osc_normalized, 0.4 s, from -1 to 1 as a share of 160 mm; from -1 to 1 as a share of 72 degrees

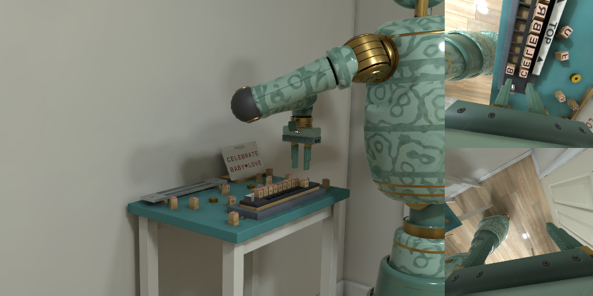R 339 -457 342, 0 0 -100, 0 -100 0, 110. L 343 156 98, 0 -1 -100, 98 21 -1, 30. Base. Camera -804 1380 438, 77 -61 -17, -62 -78 1

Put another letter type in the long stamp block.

[0.000, 0.000, 0.000, 0.000, 0.000, 0.000, -1.00, 0.607, -0.255, 0.003, 0.003, -0.002, 0.023, 0.46, 0.000, 0.000, 0.000]
